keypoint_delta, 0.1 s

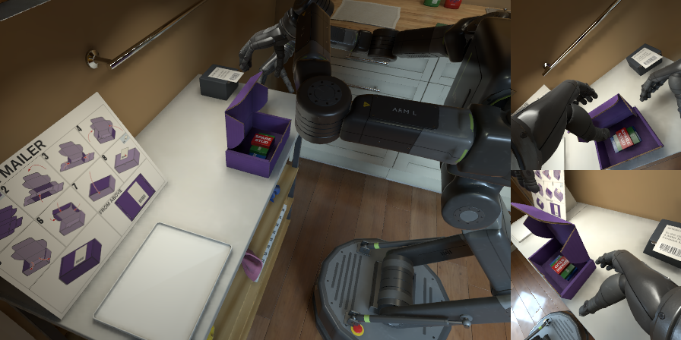R 75 608 981, 19 71 -68, -97 22 -4, 96, tips 15 -9 124, 21 102 125, 4 103 126, -13 103 121, -27 101 104. L 29 459 863, -9 100 3, 93 9 -36, 69, tips 15 -4 125, 21 -89 125, 4 -89 125, -12 -89 122, -28 -91 109. Base. Camera 1539, 1 70 71, 100 -2 0

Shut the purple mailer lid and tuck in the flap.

R501500501494502500503500501t500501500i500500500m500500500r500500500l499502500 L463496525501500499492497502t500500500i500501500m500501500r500500500l501500500 B500500500
